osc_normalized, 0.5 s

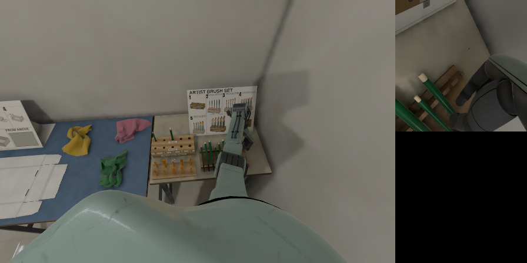R 607 179 820, -58 -1 -82, 64 -63 -44, 5, tips 19 39 149, 21 74 150, 8 52 89, -13 48 80. Base. Head 40 54. Camera 86 47 1677, 45 37 -81, 64 -77 0

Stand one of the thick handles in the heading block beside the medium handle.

[0.001, -0.006, -0.035, -0.012, 0.007, -0.007, 0.90, 0.000, 0.000, 0.000, 0.000, 0.000, 0.000, 0.000, 0.000, 0.000, 0.000, 0.000, 0.000, 0.000, 0.000, 0.000, 0.000, 0.000]
